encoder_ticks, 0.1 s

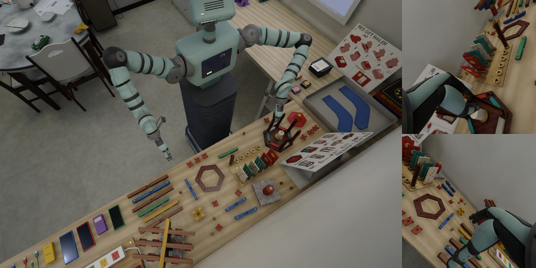R joints 7 137 -46 129 28 -3 95, 315 -460 1079, 0 0 -100, 100 0 0, 81, tips 13 -10 103, 18 89 104, 3 90 105. L joints 58 72 -75 121 61 -52 62, 430 194 981, -1 0 -100, -86 51 1, 6, tips 12 -26 104, 13 -52 105, 6 -37 53. Torso joints 351. Base. Camera 765 -464 2052, -40 19 -90, 51 86 -4
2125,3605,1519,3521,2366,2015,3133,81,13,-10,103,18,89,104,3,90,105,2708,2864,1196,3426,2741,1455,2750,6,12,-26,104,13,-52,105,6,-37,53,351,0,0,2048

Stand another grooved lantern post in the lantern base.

2125,3605,1519,3521,2366,2015,3133,81,13,-10,103,18,89,104,3,90,105,2708,2867,1191,3415,2756,1479,2716,0,14,-39,100,15,-41,101,6,-37,53,351,0,0,2048
